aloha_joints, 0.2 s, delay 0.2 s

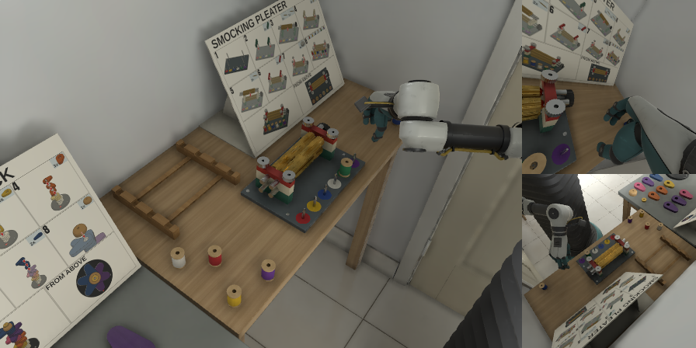R joints -7 26 100 -20 -85 84, 352 -485 83, 4 -14 -99, 21 -97 14, 40, tips 15 20 124, 24 74 126, 6 74 125, -10 40 66, -22 39 59. Torso joints 408. Base. Camera 536 402 789, 6 -70 -71, -99 -12 3
[-0.129, 0.446, 1.745, -0.344, -1.475, 1.465, 0.41, 0.015, 0.020, 0.124, 0.024, 0.074, 0.126, 0.006, 0.074, 0.125, -0.010, 0.040, 0.066, -0.022, 0.039, 0.059, 0.408, 0.000, 0.000, 0.000]

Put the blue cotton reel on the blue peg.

[-0.201, 0.673, 1.661, -0.144, -1.574, 1.765, 0.41, 0.015, 0.019, 0.125, 0.024, 0.074, 0.126, 0.006, 0.074, 0.125, -0.010, 0.040, 0.066, -0.021, 0.039, 0.059, 0.408, 0.000, 0.000, 0.000]
